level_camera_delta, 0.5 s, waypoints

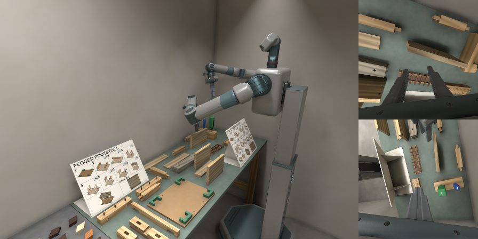R 318 360 1868, 13 95 -27, -50 30 81, 0. L 164 613 1689, 21 97 9, 23 -14 96, 50. Base. Camera 823, 0 31 95, 100 -1 0

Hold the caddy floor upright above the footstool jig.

R500500500 L512501545487429509500 B500500500
